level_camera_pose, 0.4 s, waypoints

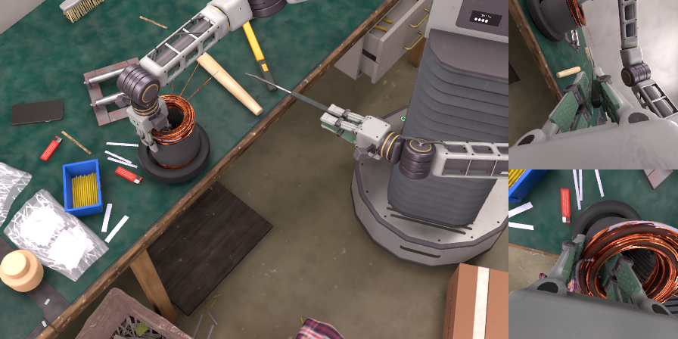R -315 1487 927, 0 100 2, 66 -2 75, 36. L 131 1396 912, -79 15 60, -12 -99 9, 12. Camera 1641, -4 87 48, 100 4 0
R421872482500600502566498575036 L533849478421515560488401509012

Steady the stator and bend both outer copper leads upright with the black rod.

R419872484499600501586500552026 L534846460421516560487401510000
